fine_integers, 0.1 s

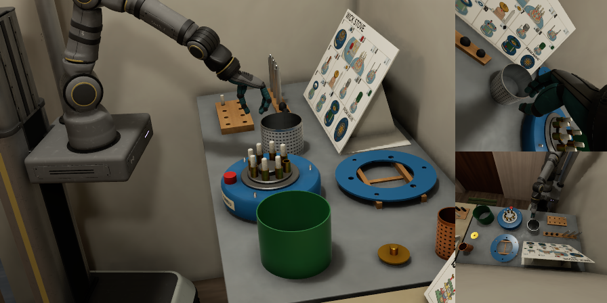R 521 -26 137, 1 0 -100, 100 6 1, 23, tips 13 21 104, 20 57 105, 5 57 105. Base. Camera 693 -1377 734, -16 87 -46, 99 13 -10
52088,-2554,13698,21477,22824,13,2275,1253,2133,10450,2032,5669,10519,521,5665,10482,0,0,0

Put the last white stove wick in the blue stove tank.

50499,3879,13069,21238,23128,108,2269,1267,2111,10452,2030,5676,10517,518,5672,10479,-5,17,0
